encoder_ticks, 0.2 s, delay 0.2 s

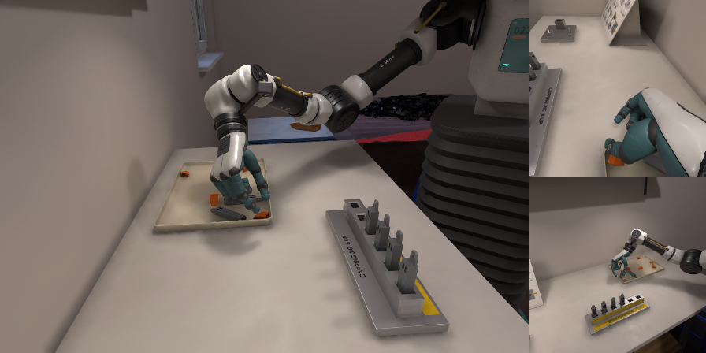R joints 45 34 73 64 -87 -2, 595 -361 69, -14 50 -86, 98 18 -5, 16, tips 15 25 124, 15 68 125, 7 43 74, -10 40 66, -21 39 59. Torso joints 269. Base. Camera 993 -53 366, -72 -53 -44, -58 82 -4
2565,2438,2877,2780,1054,2022,16,15,25,124,15,68,125,7,43,74,-10,40,66,-21,39,59,269,0,0,2048

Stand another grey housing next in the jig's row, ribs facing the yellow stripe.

2539,2481,2868,2669,1145,1990,15,15,25,124,15,68,125,7,44,74,-10,41,66,-21,39,59,269,0,0,2048
